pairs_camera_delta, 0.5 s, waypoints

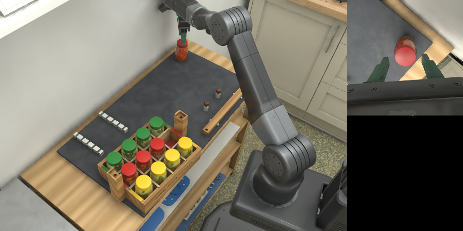R 38 -337 1495, -3 64 76, -7 -76 64, 65. Base. Camera 1056, 3 -64 -77

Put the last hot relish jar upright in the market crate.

position x=+0 y=+16 z=+19 rotation rx=+0.2 ry=-0.1 rz=+0.0 grip=-1 | base forward=+0 left=+0 turn_left=+0.0
